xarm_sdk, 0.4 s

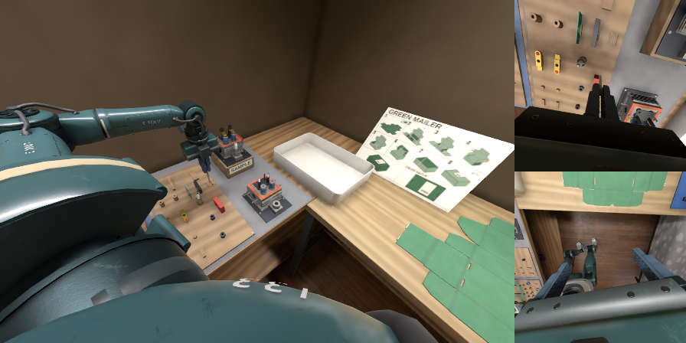R 367 -310 493, 0 0 -100, 0 -100 0, 110. L 354 492 167, 0 0 -100, 97 -26 0, 5. Base. Head 38 42. Camera 95 52 581, 58 46 -67, 62 -79 0
right.set_servo_cartesian([367.4, -310.0, 492.9, 179.9, 0.0, -0.1])
right.set_gripper_position(850)
left.set_servo_cartesian([353.9, 492.0, 167.1, -179.8, -0.1, 74.9])
left.set_gripper_position(38)
base.move(0.0, 0.0, 0.0)
head.move(38.0, 42.1)

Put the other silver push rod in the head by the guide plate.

right.set_servo_cartesian([367.3, -310.1, 493.0, 180.0, 0.0, -0.1])
left.set_servo_cartesian([417.9, 420.4, 193.0, -180.0, 0.0, 74.8])
left.set_gripper_position(0)
base.move(-0.1, 0.0, 0.0)
head.move(37.9, 42.0)
